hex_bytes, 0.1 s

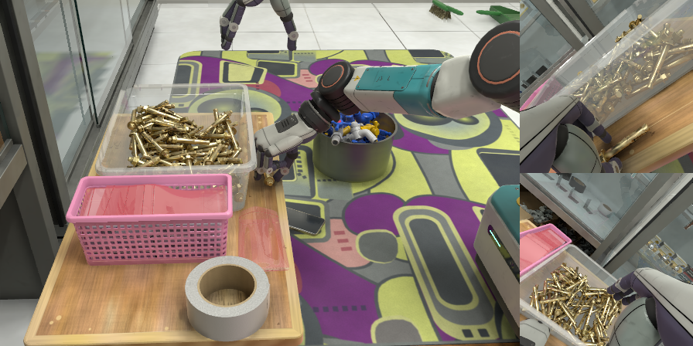R 1 328 888, 0 100 0, -100 0 -5, 93, tips 15 -10 122, 21 103 119, 4 105 123, -13 105 119, -28 101 98. L 21 568 839, -13 99 -2, 98 14 18, 8, tips 14 -28 121, 15 -66 123, 7 -36 87, -9 -32 78, -18 -32 70. Camera 585, 1 56 83, 100 -1 0

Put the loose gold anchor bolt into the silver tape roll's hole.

800800800800800800000800800800800800800800800800800800800800800800800800800800800800EC4800800800800800800800800800800800800800800800
